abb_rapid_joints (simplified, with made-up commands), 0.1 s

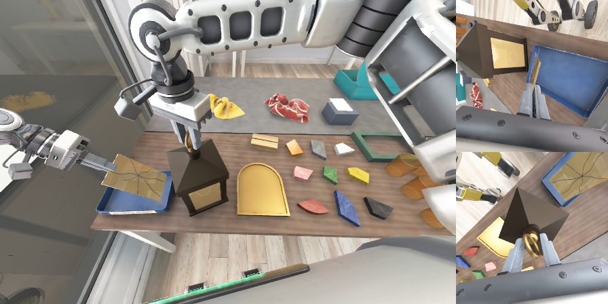R joints 106 11 -96 97 -75 85 -56, 382 24 1078, 0 0 -100, 64 77 0, 30. L joints 95 67 -113 91 135 -67 -3, 421 267 975, -11 -64 -76, 13 75 -65, 2. Torso joints 472. Base. Head -11 50. Camera 115 -15 1341, 62 -13 -77, -20 -98 0
T_ROB_R: MoveAbsJ [105.9,11.2,-96.1,97.2,-74.8,85.3,-55.7], v10, fine, tool0;
T_ROB_R: g_MoveTo 30.3;
T_ROB_L: MoveAbsJ [94.6,66.6,-113.4,90.5,134.8,-66.7,-2.7], v10, fine, tool0;
T_ROB_L: g_MoveTo 2.4;
Set_torso [472.5];
Set_base [0.0,0.0,0.0];
Set_head [-11.5,50.4];

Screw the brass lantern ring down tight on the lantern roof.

T_ROB_R: MoveAbsJ [105.6,11.2,-95.8,97.2,-75.1,85.6,-67.6], v20, fine, tool0;
T_ROB_L: MoveAbsJ [94.6,66.7,-113.4,90.5,135.0,-66.8,-2.7], v10, fine, tool0;
T_ROB_L: g_MoveTo 0.0;
